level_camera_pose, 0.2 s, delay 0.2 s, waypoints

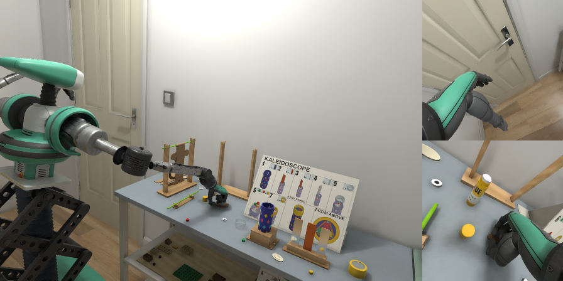R 78 676 1234, 1 100 -1, 79 0 61, 2, tips 17 34 106, 18 58 108, 6 45 65, -10 41 58, -21 41 53. L -890 298 1730, 0 100 0, -57 0 -82, 96, tips 15 12 123, 21 -106 124, 4 -106 125, -13 -107 122, -28 -104 102. Base. Camera 677, 2 27 96, 100 -8 0
R520669558501600499579500561002t500500500i500500500m500500500r500500500l500500500 L278574683500600500443500418096t500500500i500500500m500500500r500500500l500500500 B500500500

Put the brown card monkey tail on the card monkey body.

R520664561501600499578500562000t500502499i500497499l501499501
